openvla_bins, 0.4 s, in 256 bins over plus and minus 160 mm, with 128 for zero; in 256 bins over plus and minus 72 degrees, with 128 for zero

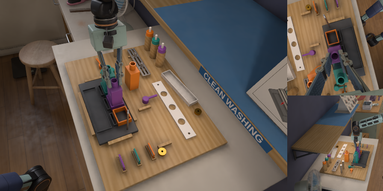R -98 -52 693, 2 79 61, -91 27 -32, 23. Base. Camera 671, 8 -62 -78

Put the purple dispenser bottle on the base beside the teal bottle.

128 130 132 128 128 128 28 128 128 128
